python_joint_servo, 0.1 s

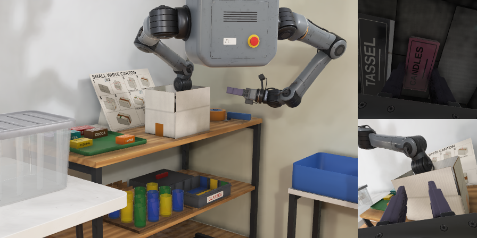R joints 53 71 -123 114 52 32 -114, 374 -187 212, 52 85 14, 85 -49 -16, 40. L joints 79 -1 -117 62 -61 2 8, 505 -4 23, 0 0 -100, 52 -86 0, 43. Torso joints 559. Base. Camera -1909 893 551, 92 -34 -19, -34 -94 1
right.servo_j([0.932, 1.243, -2.139, 1.985, 0.903, 0.555, -1.995])
right.gripper.move(0.040)
left.servo_j([1.383, -0.026, -2.043, 1.086, -1.067, 0.038, 0.138])
left.gripper.move(0.043)
torso.move(0.559)
base.move(0.000, 0.000, 0.000)

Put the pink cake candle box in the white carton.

right.servo_j([0.931, 1.242, -2.138, 1.984, 0.905, 0.556, -1.996])
left.servo_j([1.383, -0.026, -2.043, 1.087, -1.067, 0.037, 0.139])
left.gripper.move(0.058)
